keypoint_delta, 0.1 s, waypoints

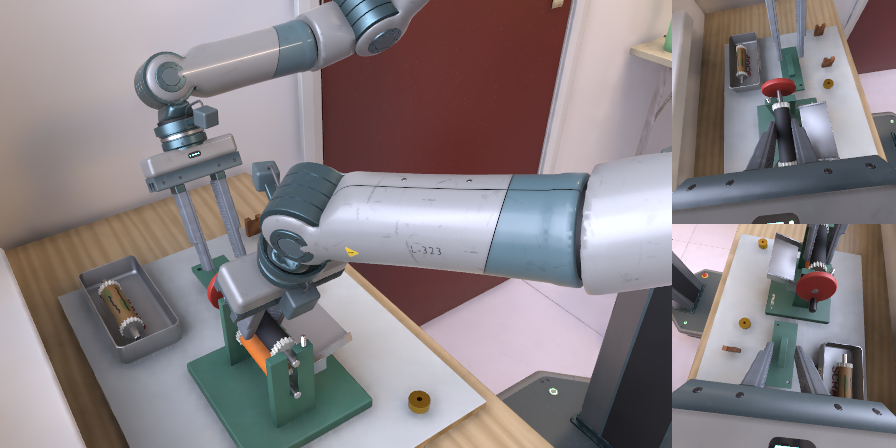R -170 573 734, 27 88 -39, -82 0 -57, 40. L -96 537 561, -27 87 40, 83 0 56, 27. Base. Camera 1428, -1 58 82, 100 1 0

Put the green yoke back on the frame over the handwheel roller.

R501499499498502502498502502 L500504499477499486522499517 B501500500
